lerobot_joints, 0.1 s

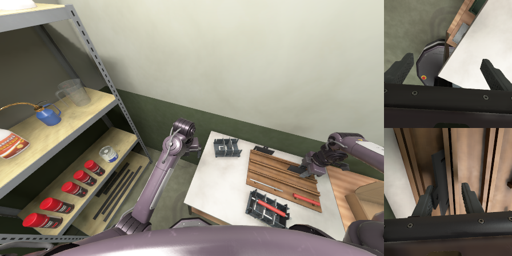R joints 57 74 -90 55 -58 10 10, 375 -634 757, 0 0 -100, -90 44 0, 43. L joints 13 -8 -29 100 -2 -115 32, 443 1 883, 0 0 -100, 0 -100 0, 110. Torso joints 744. Base. Camera 132 -9 1452, 65 -4 -76, -6 -100 0
{"right_j1.pos": 56.6, "right_j2.pos": 73.9, "right_j3.pos": -90.1, "right_j4.pos": 55.1, "right_j5.pos": -57.7, "right_j6.pos": 10.2, "right_j7.pos": 10.1, "right_grip.pos": 39, "left_j1.pos": 12.5, "left_j2.pos": -8.2, "left_j3.pos": -29.2, "left_j4.pos": 100.0, "left_j5.pos": -2.2, "left_j6.pos": -114.8, "left_j7.pos": 32.2, "left_grip.pos": 100, "t1.pos": 744.0, "forward.pos": 0.0, "left.pos": 0.0, "turn_left.pos": 0.0}

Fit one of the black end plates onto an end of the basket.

{"right_j1.pos": 56.8, "right_j2.pos": 73.6, "right_j3.pos": -90.1, "right_j4.pos": 54.5, "right_j5.pos": -57.9, "right_j6.pos": 10.3, "right_j7.pos": 9.8, "right_grip.pos": 39, "left_j1.pos": 12.5, "left_j2.pos": -8.2, "left_j3.pos": -29.2, "left_j4.pos": 100.0, "left_j5.pos": -2.2, "left_j6.pos": -114.8, "left_j7.pos": 32.2, "left_grip.pos": 100, "t1.pos": 744.0, "forward.pos": -0.1, "left.pos": 0.1, "turn_left.pos": 0.0}
